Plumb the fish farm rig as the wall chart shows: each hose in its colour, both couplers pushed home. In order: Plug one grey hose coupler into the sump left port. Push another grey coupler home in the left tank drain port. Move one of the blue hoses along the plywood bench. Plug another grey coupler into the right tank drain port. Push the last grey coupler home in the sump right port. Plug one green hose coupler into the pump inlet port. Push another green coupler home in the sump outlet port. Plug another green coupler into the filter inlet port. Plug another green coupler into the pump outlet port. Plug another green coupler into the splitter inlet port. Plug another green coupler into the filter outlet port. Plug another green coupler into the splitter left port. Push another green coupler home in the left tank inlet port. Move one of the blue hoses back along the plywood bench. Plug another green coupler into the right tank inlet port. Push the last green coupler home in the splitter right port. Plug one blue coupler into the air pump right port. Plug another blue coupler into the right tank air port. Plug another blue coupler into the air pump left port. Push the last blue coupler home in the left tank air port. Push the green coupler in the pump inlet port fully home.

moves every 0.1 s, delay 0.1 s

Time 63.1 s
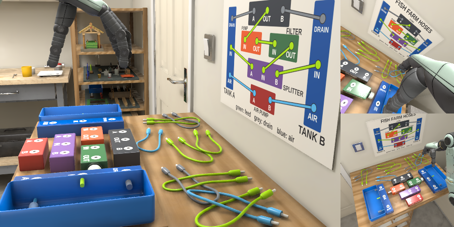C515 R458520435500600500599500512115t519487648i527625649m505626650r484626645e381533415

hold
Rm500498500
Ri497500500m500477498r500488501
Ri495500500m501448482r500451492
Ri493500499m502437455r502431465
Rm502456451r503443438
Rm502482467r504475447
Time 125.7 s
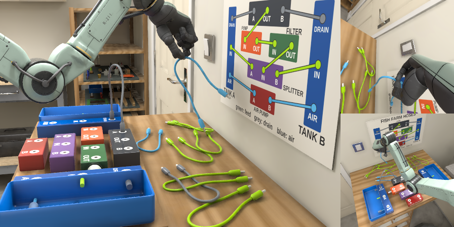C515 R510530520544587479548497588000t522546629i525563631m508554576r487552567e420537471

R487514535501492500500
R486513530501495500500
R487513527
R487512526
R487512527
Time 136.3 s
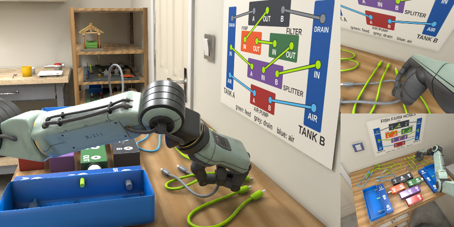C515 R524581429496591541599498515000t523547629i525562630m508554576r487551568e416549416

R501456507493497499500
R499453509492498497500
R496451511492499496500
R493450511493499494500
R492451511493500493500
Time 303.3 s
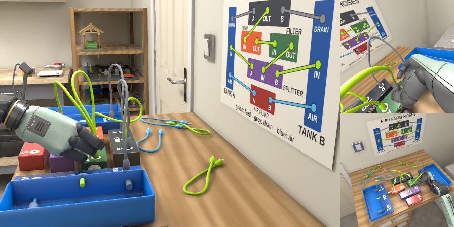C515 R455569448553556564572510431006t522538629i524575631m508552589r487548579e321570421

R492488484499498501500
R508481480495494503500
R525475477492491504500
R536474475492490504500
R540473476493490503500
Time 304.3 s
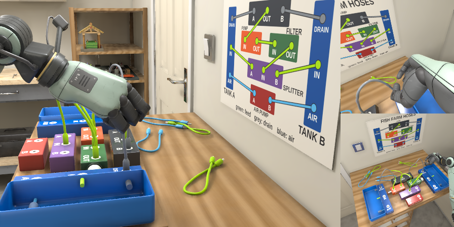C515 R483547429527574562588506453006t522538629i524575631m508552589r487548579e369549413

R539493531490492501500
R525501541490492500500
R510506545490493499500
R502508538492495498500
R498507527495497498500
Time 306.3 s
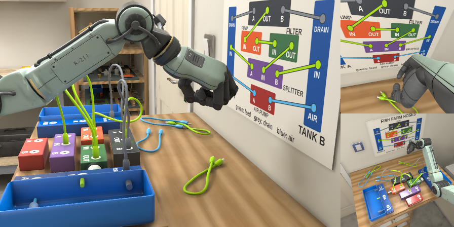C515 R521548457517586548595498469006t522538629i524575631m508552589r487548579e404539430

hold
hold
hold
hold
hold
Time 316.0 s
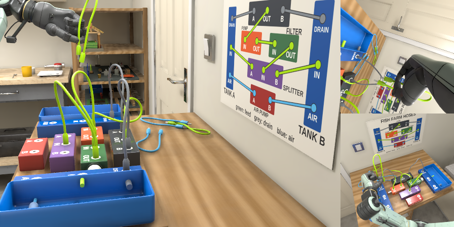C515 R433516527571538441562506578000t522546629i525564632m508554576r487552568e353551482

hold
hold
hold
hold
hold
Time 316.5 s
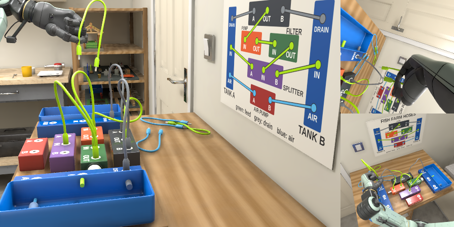C515 R433516527571538441562506578000t522546629i525564632m508554576r487552568e353551482

hold
hold
hold
hold
hold
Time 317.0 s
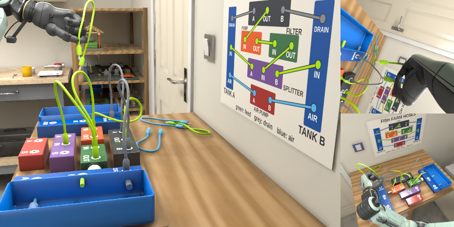C515 R433516527571538441562506578000t522546629i525564632m508554576r487552568e353551482

hold
hold
hold
hold
hold
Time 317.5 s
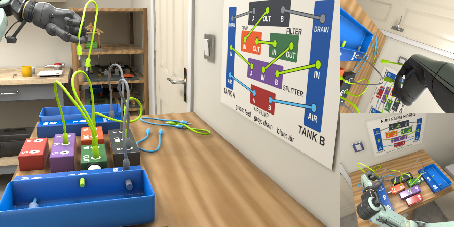C515 R433516527571538441562506578000t522546629i525564632m508554576r487552568e353551482

hold
hold
hold
hold
hold
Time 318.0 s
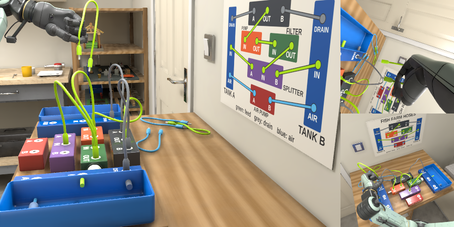C515 R433516527571538441562506578000t522546629i525564632m508554576r487552568e353551482

hold
hold
hold
hold
R500501497500497500500
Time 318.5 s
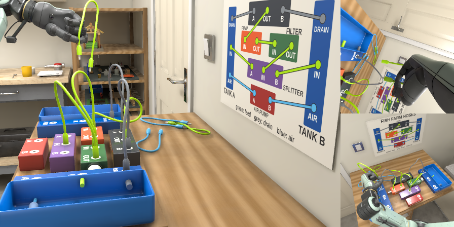C515 R433516527571538441562506578000t522546629i525564632m508554576r487552568e353551482

R501501494501494501500
R501501490501492502500
R501502488501489503500
R502503487501487503500
R502503485502486503500
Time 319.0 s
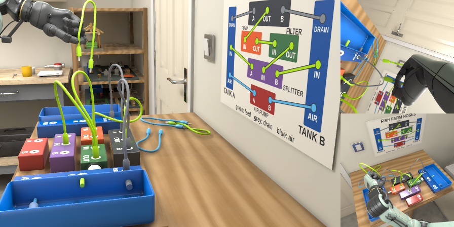C515 R433517524577540451551507586000t523546629i525564632m508554576r487552568e353554476

R502503484502485503500
R502503484501485502500
R502503484501485502500
R502503484502485503500
R502504484502485503500
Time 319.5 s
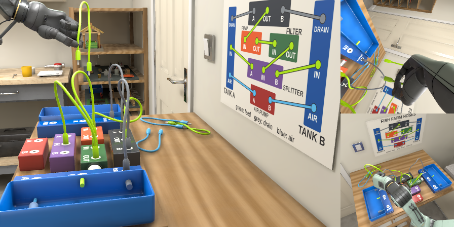C515 R435519516586546479521506598000t523547629i525564632m508554576r487552568e356561461

R502504484501485502500
R501504484501485502500
R501503484502484502500
R501504483502484502500
R500504482502485502500
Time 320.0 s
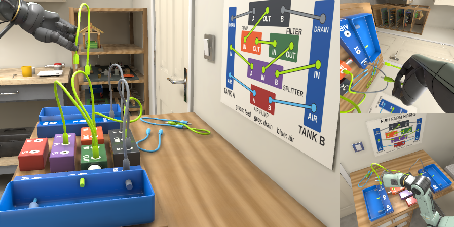C515 R435522508587549507490503599000t523547629i525564632m508554576r487552568e360564448

R498503481502485502500
R497503480501485502500
R497503480502485501500
R496503481502485501500
R495503481502485501500
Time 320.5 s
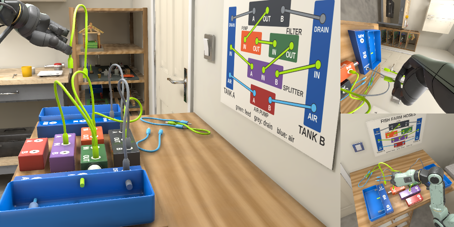C515 R433523499580549534461499592000t523547629i525564632m508554576r487552568e362565436

R495503481503485500500
R496503484503485500500
R497505488503486500500
R499517493502490500500
R501531497501494501500
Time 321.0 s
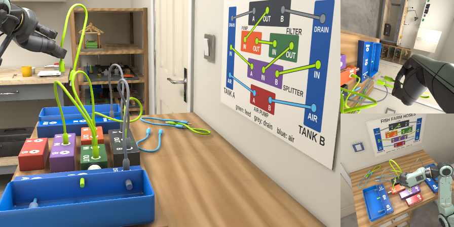C515 R429525491568546558437495578000t523547629i525564632m508554576r487552568e361566429

R501540500500497501500
R500545500
R500543500
R500538500
R500533500
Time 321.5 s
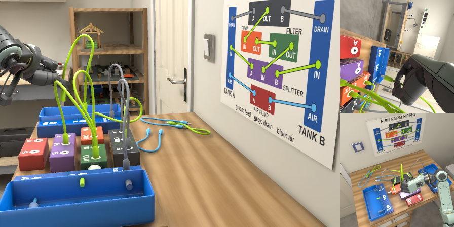C515 R429548491565546561434494575000t523547629i525564632m508554576r487552568e345570427

R500528500
R500523500
R499518499
R500510499
hold
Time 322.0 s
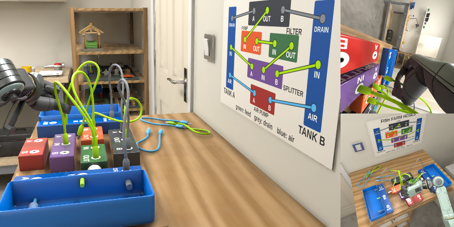C515 R429561491565546560434494575000t523547629i525564632m508554576r487552568e338571426

hold
hold
R500501501500500498500
R499502501500499497500
R499502500500498497500
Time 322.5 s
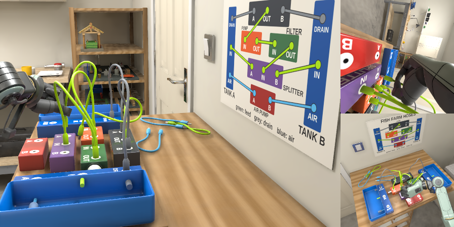C515 R430561491566545560434495575000t523547629i525564632m508554576r487552568e338571426

R500502500500499496500
R500503500500499496500
R500503500500499497500
hold
hold
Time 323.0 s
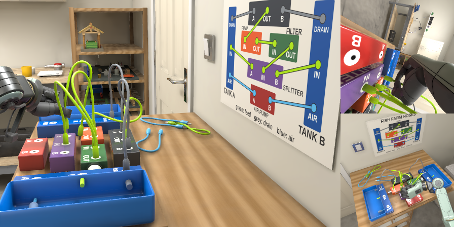C515 R429563491567541562432500574000t523547629i525564632m508554576r487552568e336571426

hold
R500503500500499499500
R499507500
R499510500
R500511500
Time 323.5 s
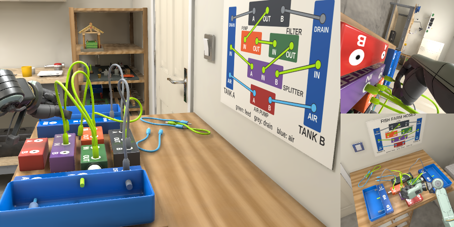C515 R429565491567540563432500573000t523547629i525564632m508554576r487552568e335571426

R500512500
R500514500
R501515500
R501516500
R501513500
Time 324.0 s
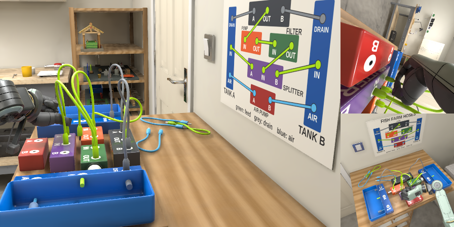C515 R429569491567539563432500573000t523547629i525564632m508554576r487552568e333571426

R500510501
R501504501
R501498501
R501499501
hold
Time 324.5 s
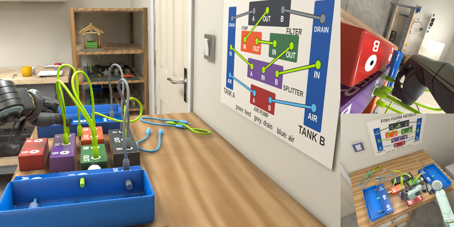C515 R429568491567540562432500573000t523547629i525564632m508554576r487552568e334571426

R500501500
hold
hold
R500500500
R500500500
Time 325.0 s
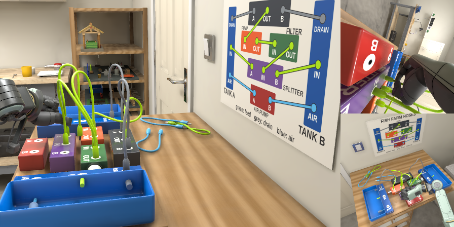C515 R429568491567540563432500573000t523547629i525564632m508554576r487552568e334571426

hold
hold
R500500500
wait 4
R500501500t503521486i505479484m500499501r500499501
Rt501509493i502492492m500501504r500498505
R500502500t500496498i500505497m500499510r500497508
Rt500492500i499509499m500499511r500499507
Rt500491502i499509500r500499507
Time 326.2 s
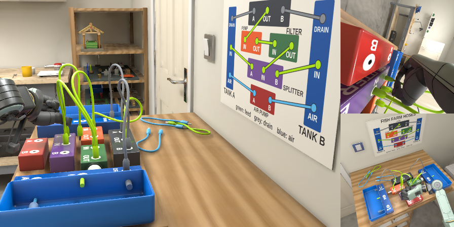C515 R429568491567540562432500573000t522545627i525567629m508553583r487549574e334571426

Rt500492502i499506501m500499504
Rt500495501i500501500m500500502
hold
hold
R500499499
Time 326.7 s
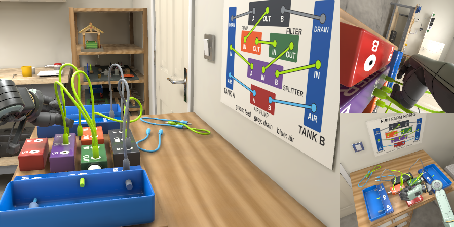C515 R429569491567540562432500573008t523536629i524574630m508553589r487548580e334571426

R498499497t499500500
R496499495
R492497493t499501499
R489494490
R489493490499503502500t500501499
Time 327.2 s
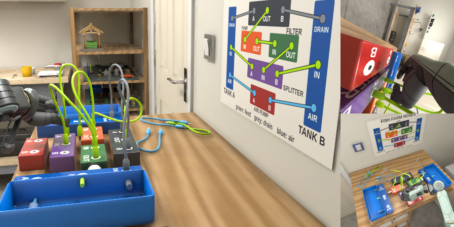C515 R427567488567540563432500573007t522537629i524574630m508553589r487548580e332571425

R491492495496508504500t501501500
R494493501493514507500
R496492507492518510500
R496491510492521510500
R497493511492521509500
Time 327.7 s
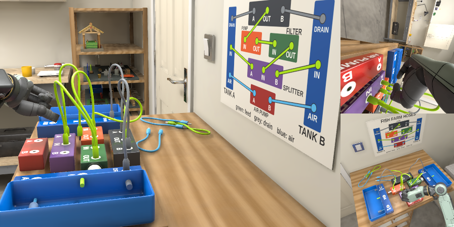C515 R423564487573555540451501587006t522538628i524574630m508553589r487548580e327571425

R497494511493520507500
R498495511494520505500
R499496511495520504500
R502497511496521503500
R504498510497521502500
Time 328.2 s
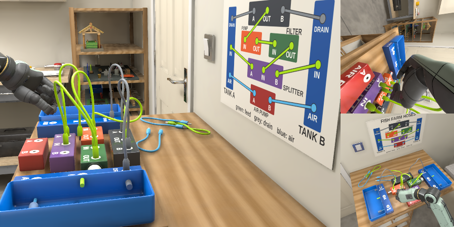C515 R423562492574567498493510599006t523538628i524574630m508553589r487548580e331571426

R506500509497522501500
R508501509497523501500
R510502509497525500500
R512503509496526498500
R512503508496526497500
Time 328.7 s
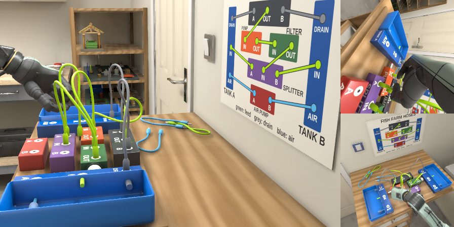C515 R427562496564566461538516591006t523538628i524574630m508553589r487548580e340570438

R512503507496525496500
R512503507496525495500
R512503506495525493500
R511503505494525493500
R511504505494524493500
